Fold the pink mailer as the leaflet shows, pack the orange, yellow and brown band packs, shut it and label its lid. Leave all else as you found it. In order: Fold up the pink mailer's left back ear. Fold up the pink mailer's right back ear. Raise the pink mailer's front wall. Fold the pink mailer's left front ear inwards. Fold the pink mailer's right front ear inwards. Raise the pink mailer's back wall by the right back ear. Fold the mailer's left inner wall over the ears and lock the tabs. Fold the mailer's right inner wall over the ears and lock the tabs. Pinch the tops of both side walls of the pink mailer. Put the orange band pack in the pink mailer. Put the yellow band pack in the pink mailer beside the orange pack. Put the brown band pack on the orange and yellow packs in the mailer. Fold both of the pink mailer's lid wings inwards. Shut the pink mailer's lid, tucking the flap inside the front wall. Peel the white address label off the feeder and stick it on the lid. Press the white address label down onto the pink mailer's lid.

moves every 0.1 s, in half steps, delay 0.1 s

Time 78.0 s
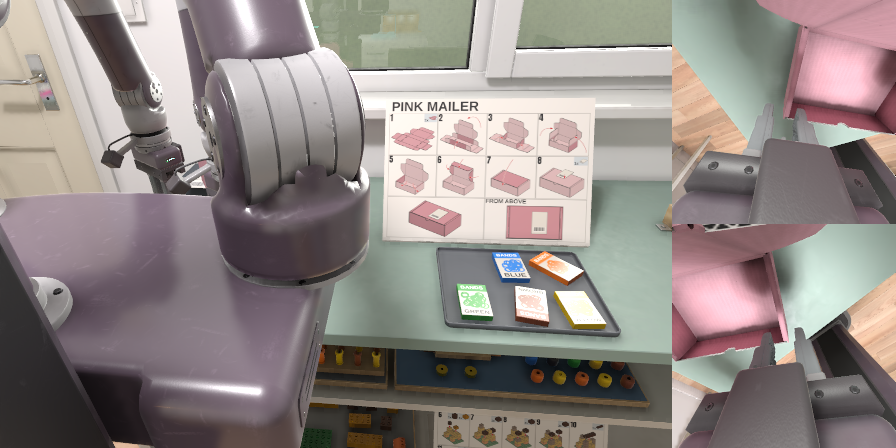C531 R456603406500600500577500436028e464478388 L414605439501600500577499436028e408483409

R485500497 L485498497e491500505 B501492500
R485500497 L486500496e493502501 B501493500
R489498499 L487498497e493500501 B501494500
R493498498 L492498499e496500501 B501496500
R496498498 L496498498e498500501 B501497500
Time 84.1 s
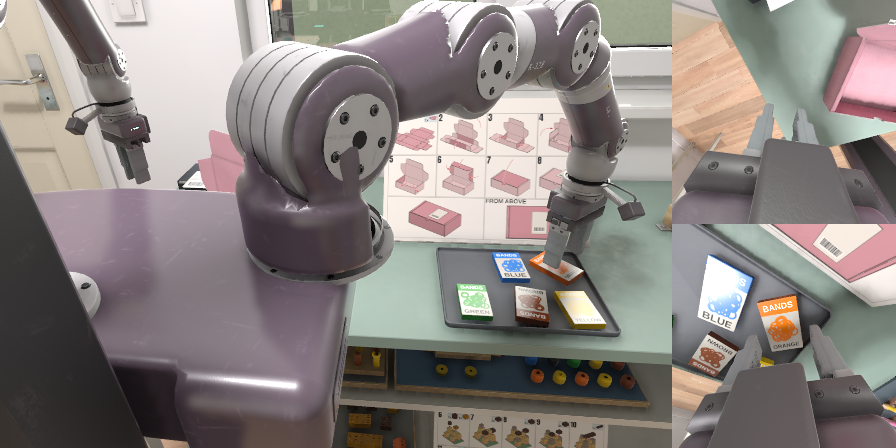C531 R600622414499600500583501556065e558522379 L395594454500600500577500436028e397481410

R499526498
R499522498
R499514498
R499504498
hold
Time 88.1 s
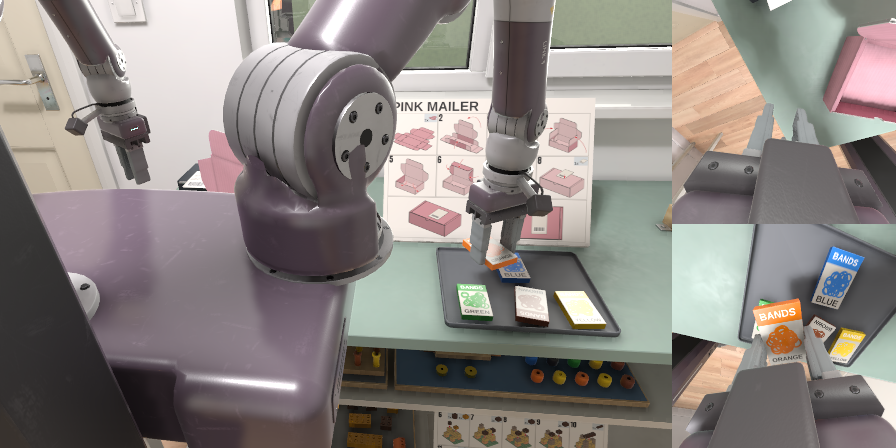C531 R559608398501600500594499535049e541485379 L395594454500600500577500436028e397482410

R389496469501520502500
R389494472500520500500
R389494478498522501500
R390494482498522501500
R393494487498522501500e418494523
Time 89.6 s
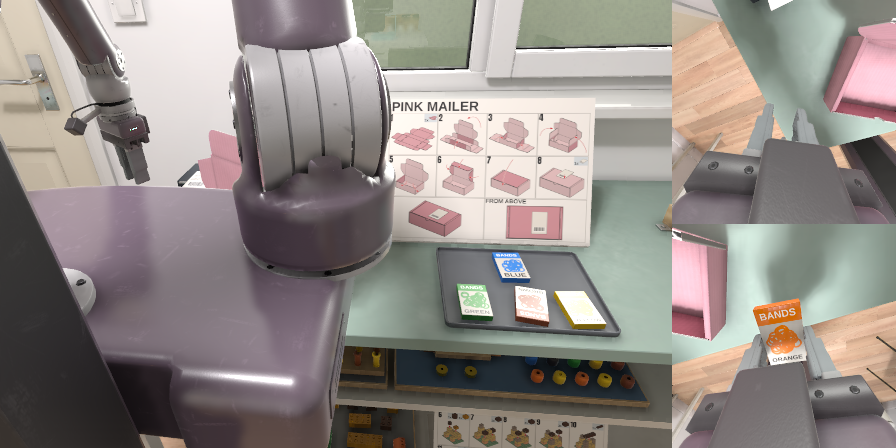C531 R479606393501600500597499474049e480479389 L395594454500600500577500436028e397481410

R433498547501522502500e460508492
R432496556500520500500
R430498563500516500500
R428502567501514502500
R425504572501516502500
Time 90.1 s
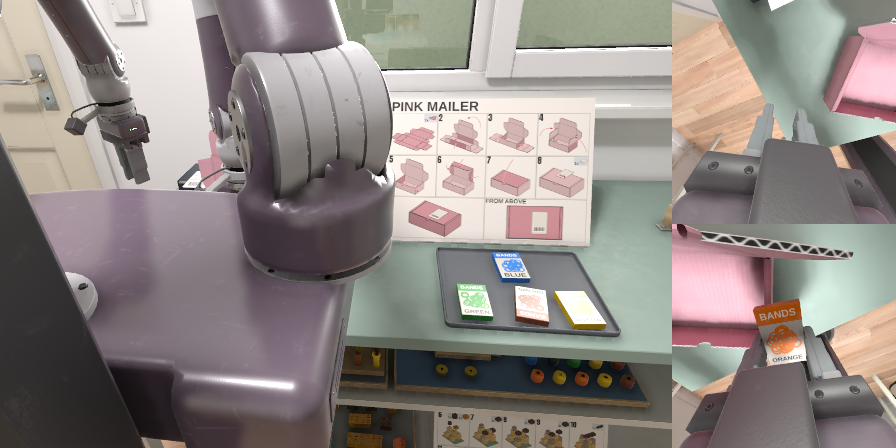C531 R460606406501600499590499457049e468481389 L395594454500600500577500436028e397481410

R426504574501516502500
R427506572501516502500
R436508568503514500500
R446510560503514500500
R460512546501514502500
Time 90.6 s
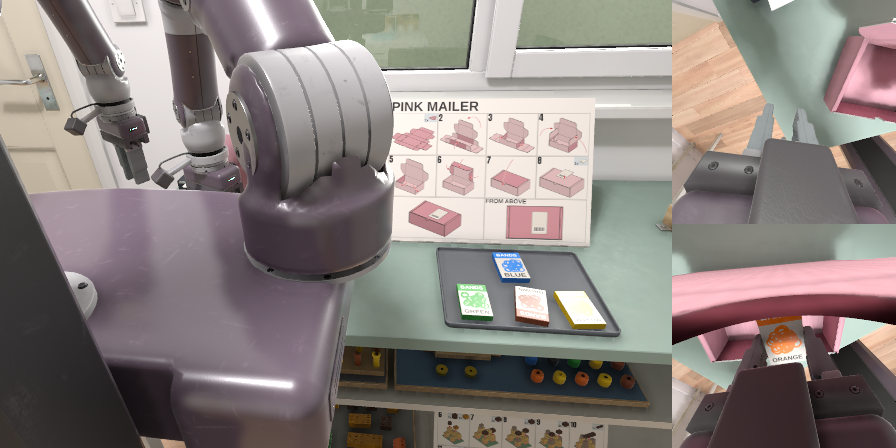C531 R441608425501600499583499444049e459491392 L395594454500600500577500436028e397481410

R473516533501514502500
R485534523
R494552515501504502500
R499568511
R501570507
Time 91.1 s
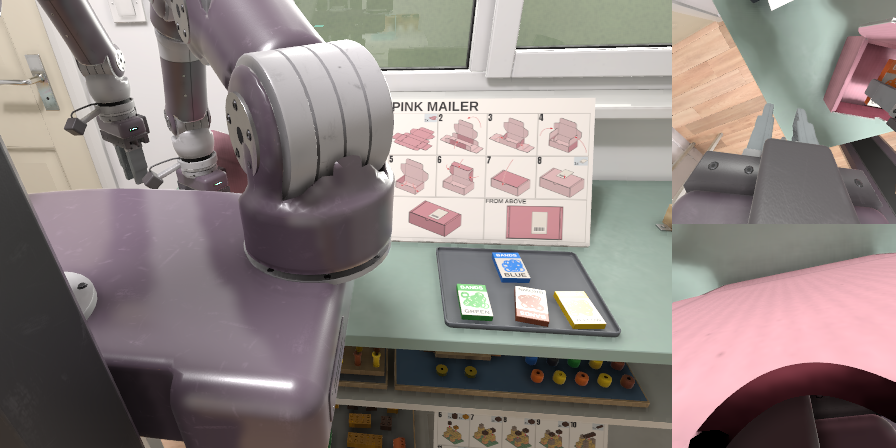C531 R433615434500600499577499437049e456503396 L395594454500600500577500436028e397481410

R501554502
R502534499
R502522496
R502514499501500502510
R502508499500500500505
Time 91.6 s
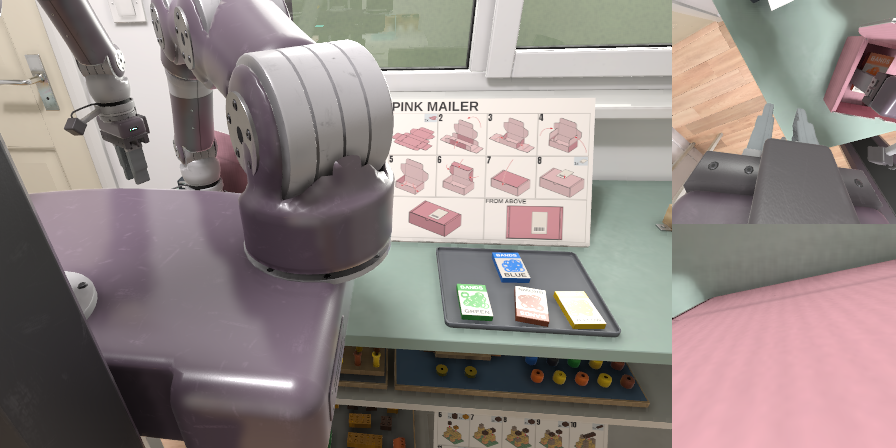C531 R433628435500600500577500436049e455515399 L395594454500600500577500436028e397481410

hold
hold
hold
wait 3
R505498496
hold
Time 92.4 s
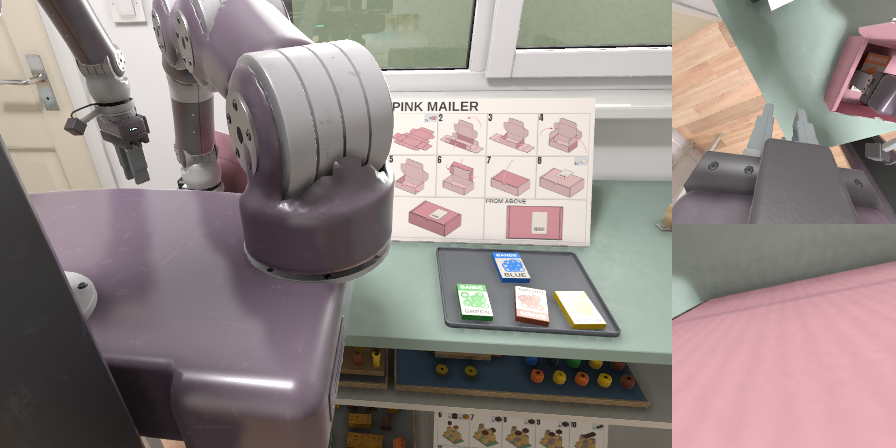C531 R433630435500600499577500436054e455516399 L395594454500600500577500436028e397481410

hold
hold
R500498497500500500505
hold
hold
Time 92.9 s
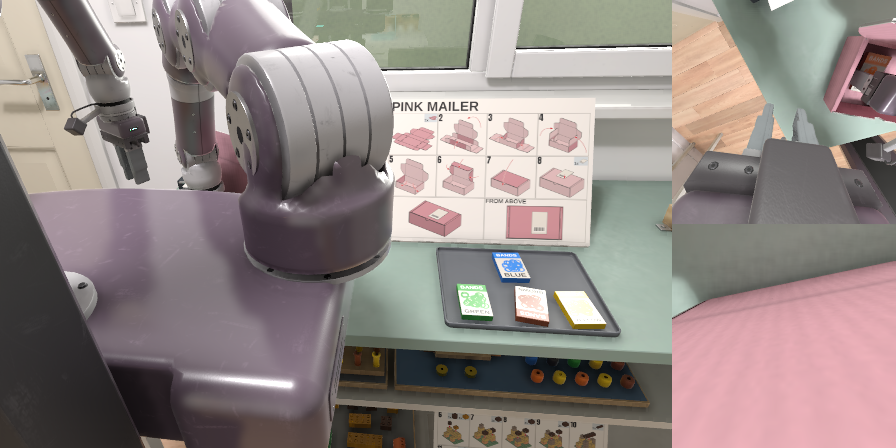C531 R434630435500600499577500436059e455516399 L395594454500600500577500436028e397481410

hold
R503490497
R502478496
R501454492
R500424487
R501414486500498500500
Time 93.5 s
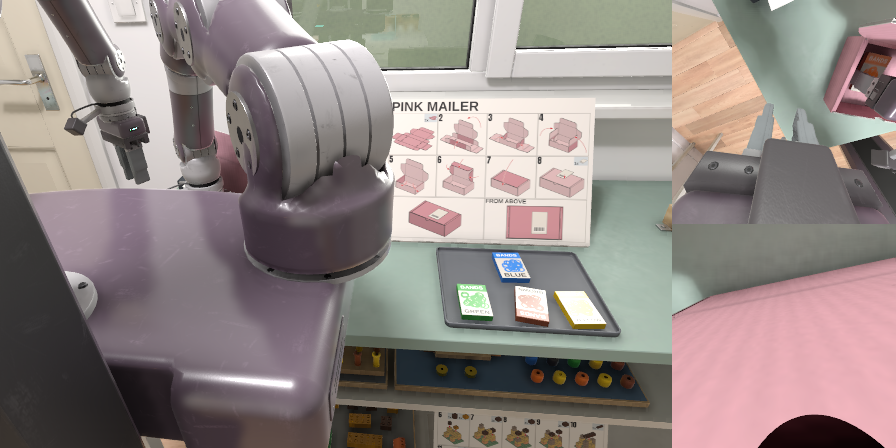C531 R434625434500600500577500436059e455511398 L395594454500600500577500436028e397481410

R504426483
R511450478500498500503
R522470469500494500500
R537484457500492500500
R551488445499492498500
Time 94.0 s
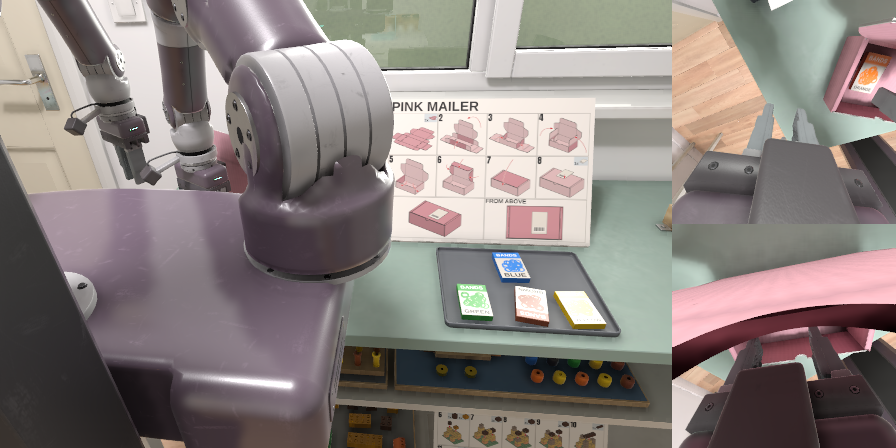C531 R436609429500600500579500438062e458495393 L395594454500600500577500436028e397481410

R563488435499490498500
R571490429500490500500
R576492425498492501503
R580494424497492500500
R578496428499490498500
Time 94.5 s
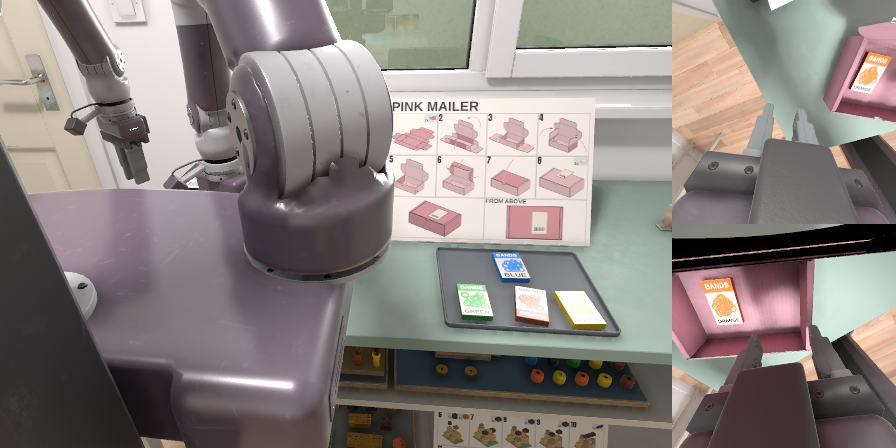C531 R452606412499600501584501445065e465484389 L395594454500600500577500436028e397481410

R575498434499490498500
R573498438499490498500
R572500443500490500500
R573500450500490500500e550496511 Le500502500
R577500455497488500500
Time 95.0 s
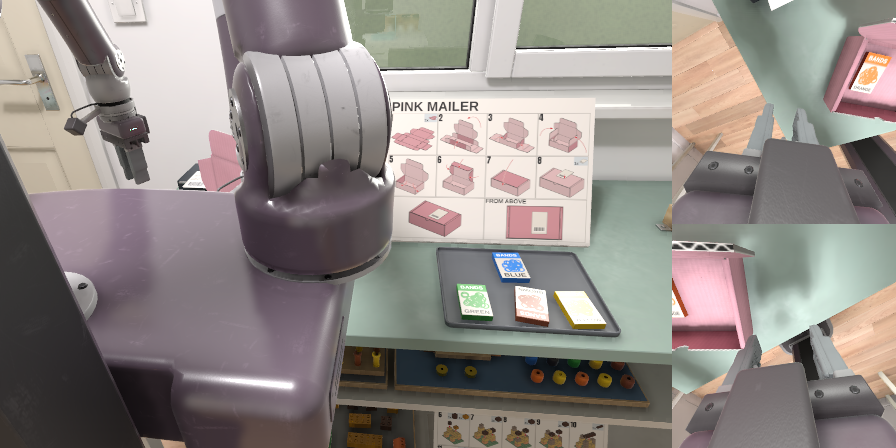C531 R472606396500600501588501453065e476479388 L395594454500600500577500436028e397482410

R582500461499488498500
R585500464500490500500
R587500467500490500500
R590500471499488498500
R592502476500488497500
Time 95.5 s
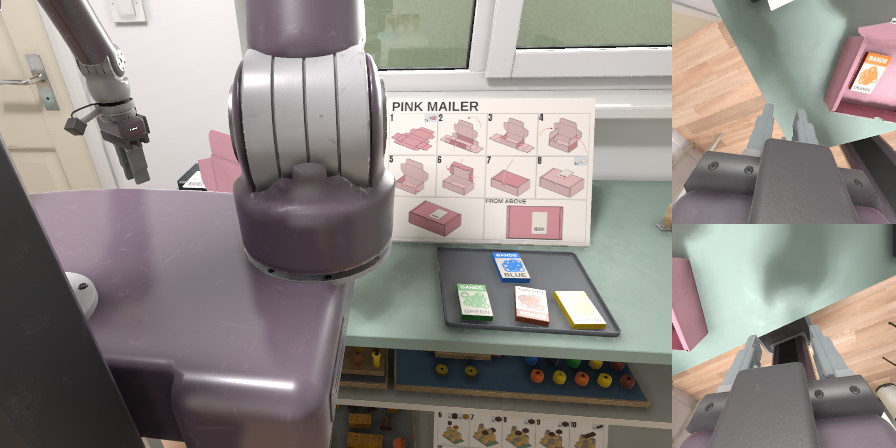C531 R494606386499600500593501462065e496479389 L395594454500600500577500436028e397482410

R596502478502490499500
R600502483502490499500
R604504488500488497500
R606504491499488498500
R609504494499490498500
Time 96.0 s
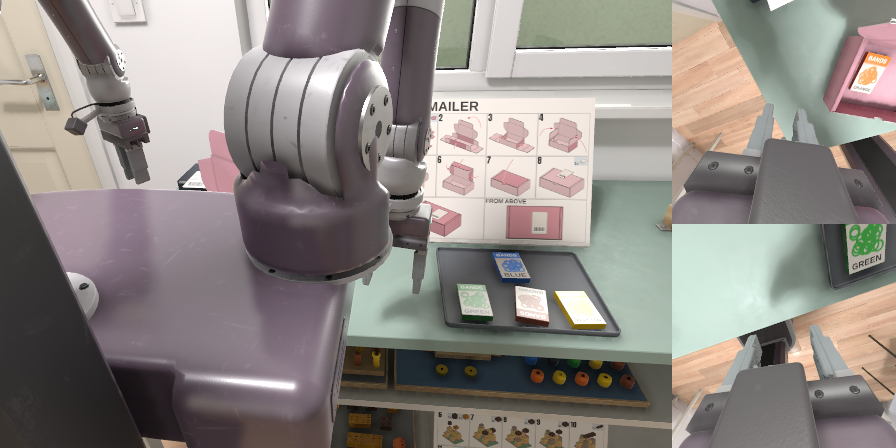C531 R520607381499600500596501472065e523480382 L395594454500600500577500436028e397482410

R610504498500490497500
R612504501500488497500
R612506504502488499500
R614504507500490500500
R616504509502490499500
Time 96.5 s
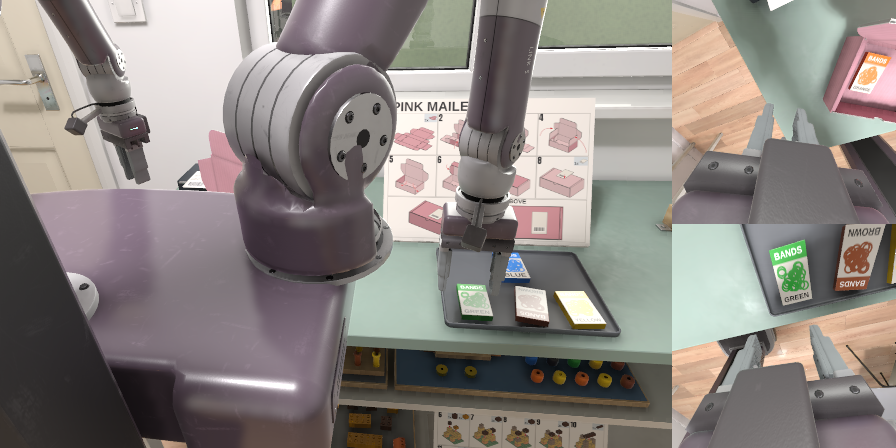C531 R549609380500600500598500483065e542482372 L395594454500600500577500436028e397482410

R614506507500490497500
R614508510500490497500
R614508513499492498500
R614508513499492498500
R614508513500490497500
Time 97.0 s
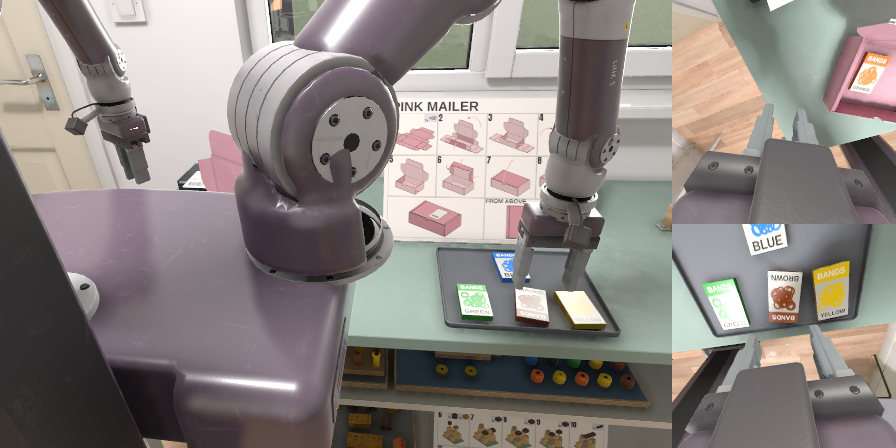C531 R579611383499600500600501491065e554490366 L395594454500600500577500436028e397482410

R587506512
R543502506
hold
R500496500
hold
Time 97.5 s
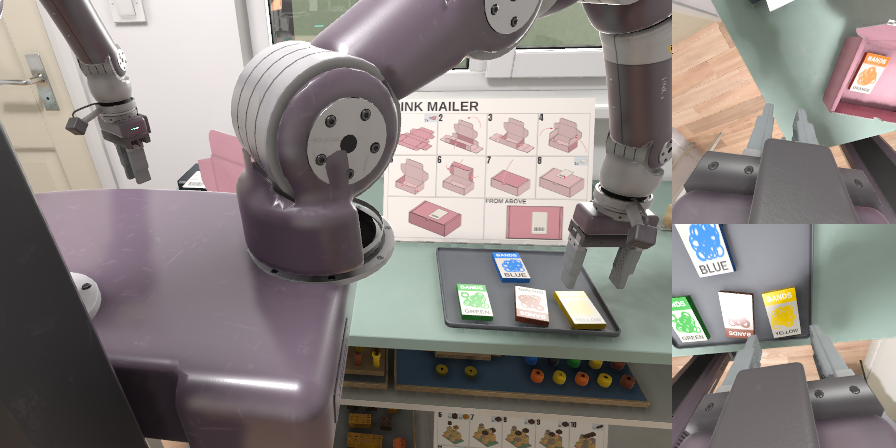C531 R597612385500600500600500496065e560499365 L395594454500600500577500436028e397482410

R500498500500498500500
R500500500
R500514503
R501530507
R502536509
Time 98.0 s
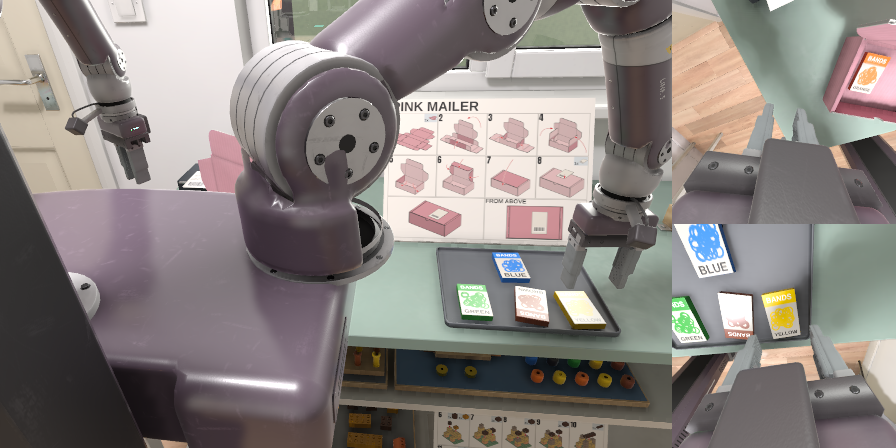C531 R597614385500600500600500497065e561500365 L395594454500600500577500436028e397482410

R501534507502500499497
R501530504
R500528503
R498526501
R499524498
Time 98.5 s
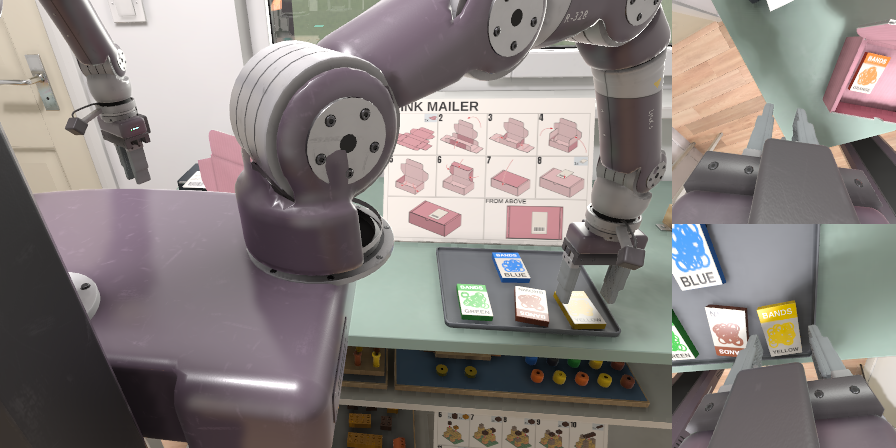C531 R598623387500600500600500497062e562509367 L395594454500600500577500436028e397482410

R497520497
R499516498
hold
R497506500500500500496
hold
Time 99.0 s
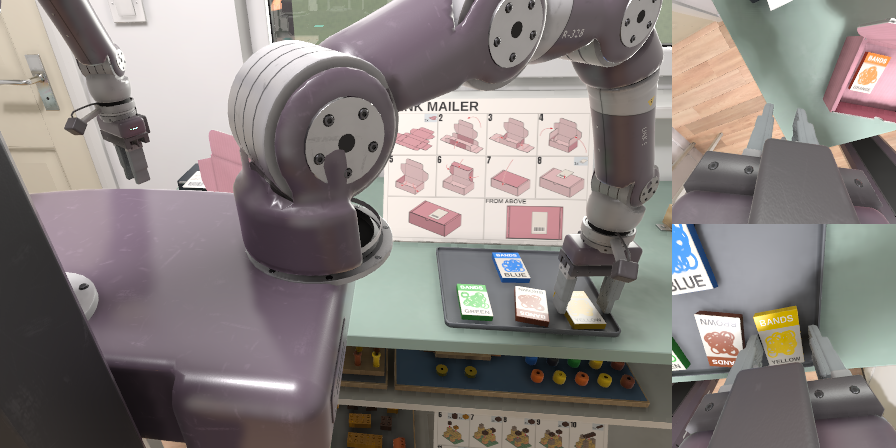C531 R598628387501600500600499497062e563513367 L395594454500600500577500436028e397482410

R496506498500500503496
R496506498500500503496
R496506498500500503496
R496502498501500502495
R499496498
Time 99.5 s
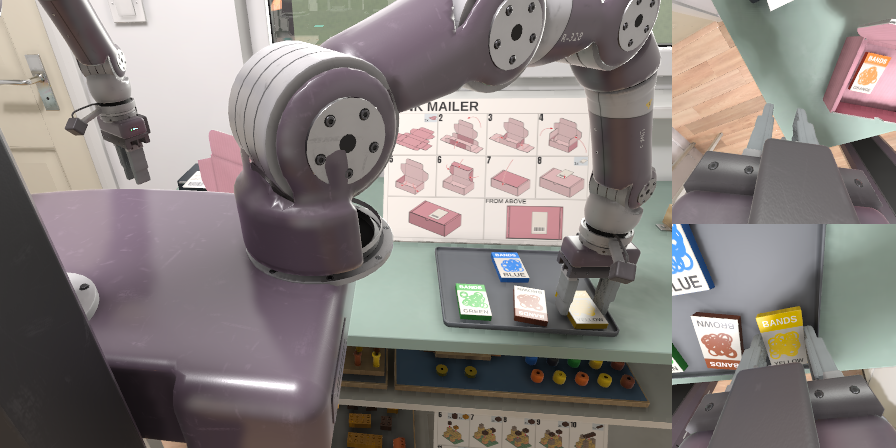C531 R598629387500600499600499496051e563514368 L395594454500600500577500436028e397482410

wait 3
R499498498500500500496
hold
hold
R496496498500500500506
R496490498
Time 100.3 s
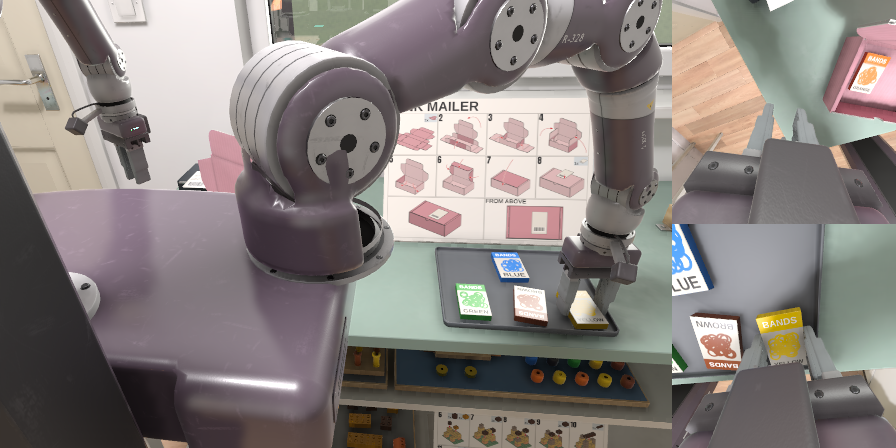C531 R598629387500600500600500496049e563514367 L395594454500600500577500436028e397482410

R499480498
R499464498
R499448498
R499434498
R499422498
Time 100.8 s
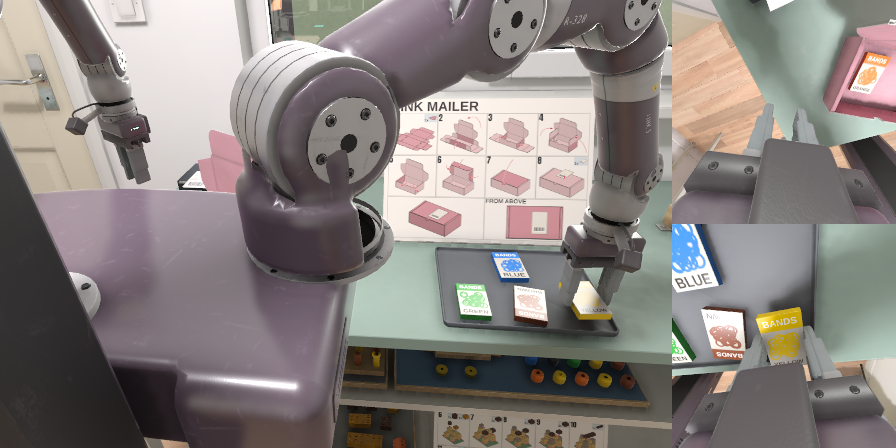C531 R598622387500600500600500496049e562508367 L395594454500600500577500436028e397482410

R497434500
R497466500
R499490498
hold
hold
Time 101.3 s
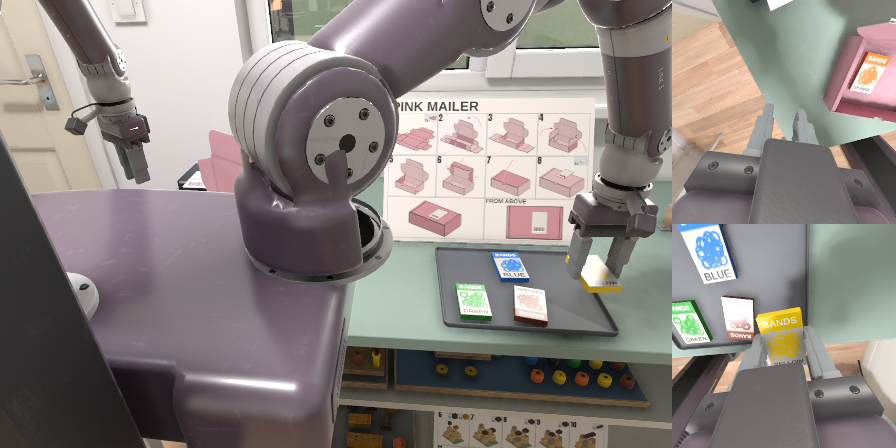C531 R598610387500600500600500496049e559498366 L395594454500600500577500436028e397482410

hold
hold
R494498499
hold
hold
hold
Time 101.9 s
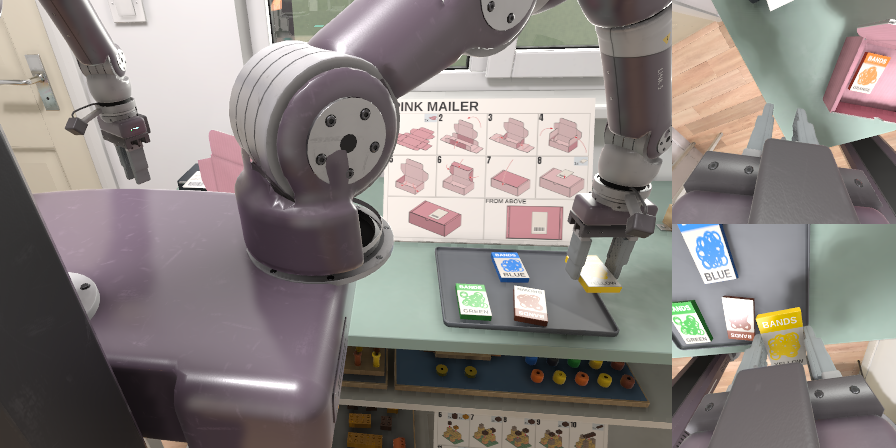C531 R597610387500600500600500496049e559498366 L395594454500600500577500436028e397482410

R453494490500502500500
R405490482500506500500
R385488480500510500500
R385490483501510502500
R386492484501510502500
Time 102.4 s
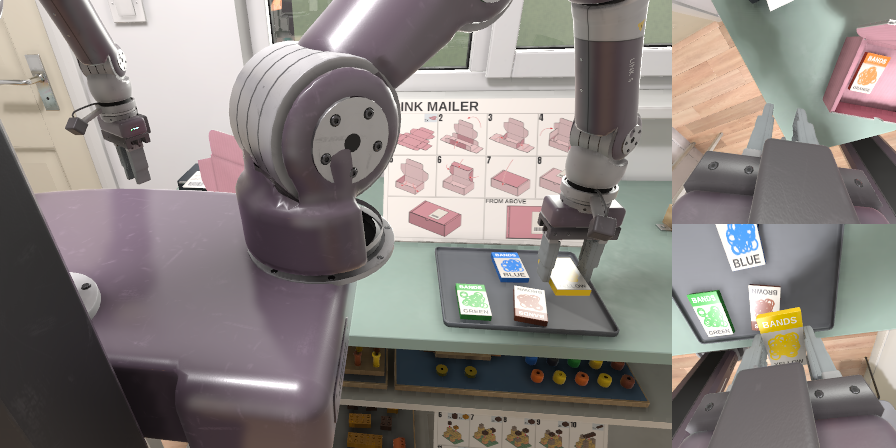C531 R582609385501600500600499492049e553490366 L395594454500600500577500436028e397482410

R386492484498510501500
R386492487498510501500
R386492490500510503500
R386492493501512502500
R387492494500512500500e450484543 Le500504500
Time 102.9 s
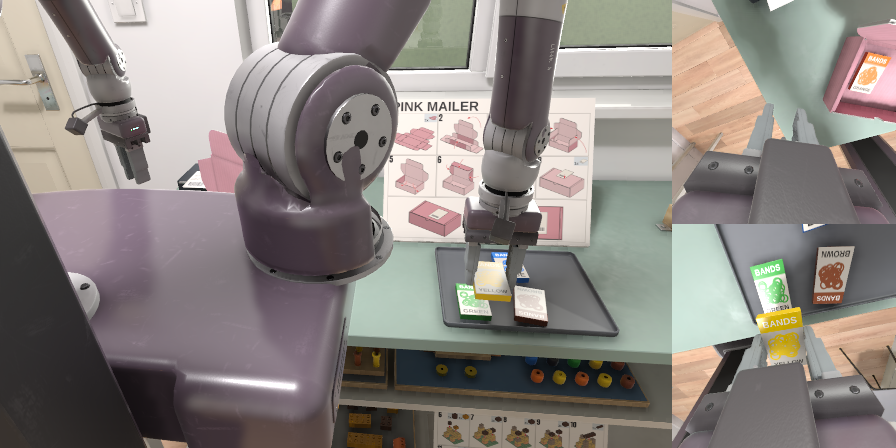C531 R552607381500600500599500483049e541482371 L395594454500600500577500436028e397482410

R388494496500512500500e444490548
R389494500498512501500e429494545
R390494505501512502500e418496542
R393494505501512502500e410498538
R397496510501512502500
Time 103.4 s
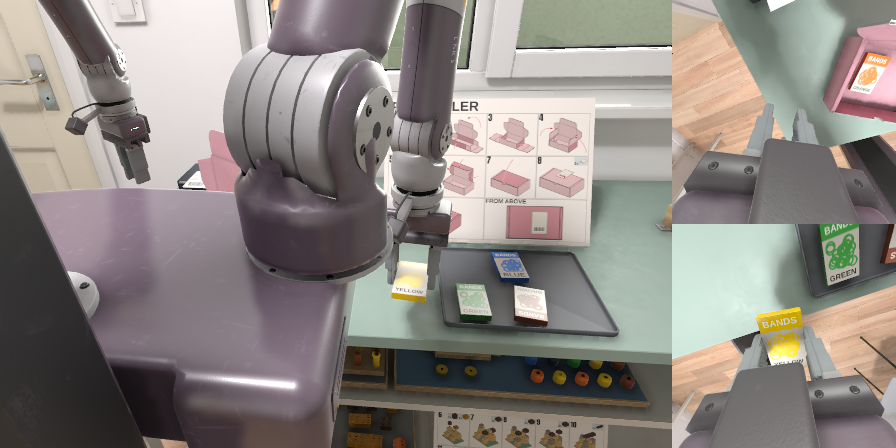C531 R522606381501600500596499472049e523479383 L395594454500600500577500436028e397482410

R401496514501514502500
R405498516500514503500
R410498519500512503500
R414498524501512502500
R418498529501512502500
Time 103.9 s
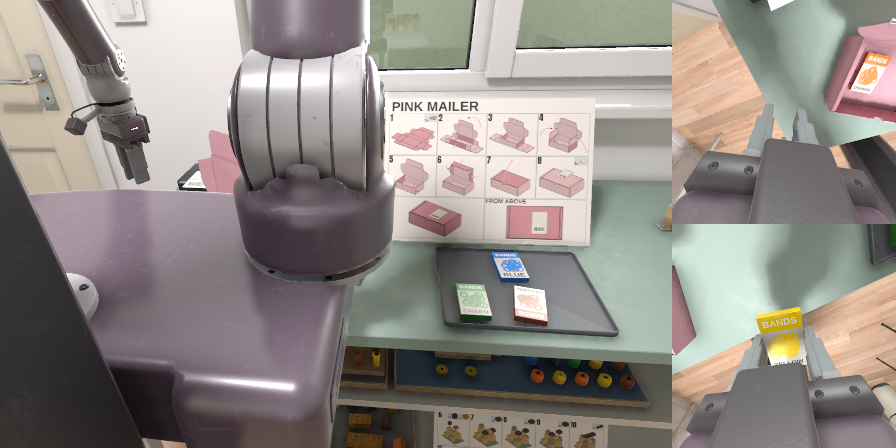C531 R496606385501600499592499461049e496478389 L395594454500600500577500436028e397482410

R420498532501512502500
R424498536501512502500
R429500540501514502500
R432500543501514502500
R436498548501512502500e462510492 Le500500500
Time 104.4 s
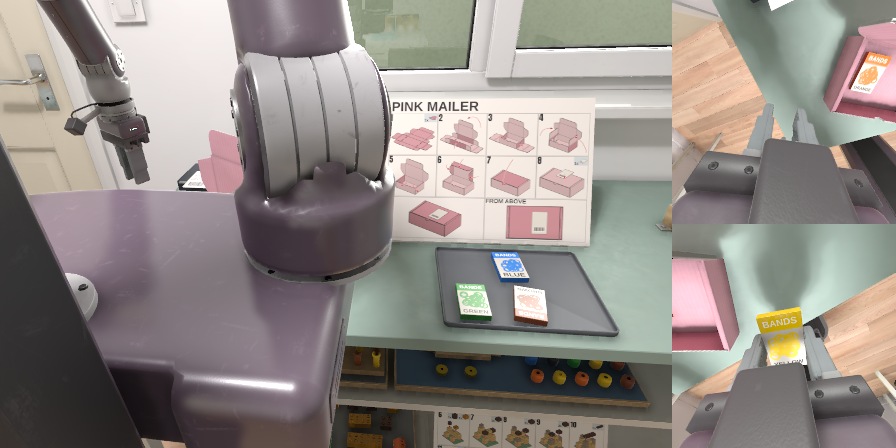C531 R475606394501600500587499450049e477479388 L395594454500600500577500436028e397482410

R438498553500510500500
R438500563500510500500
R442504568501510502500
R447506571501508502500
R455510568501508502500
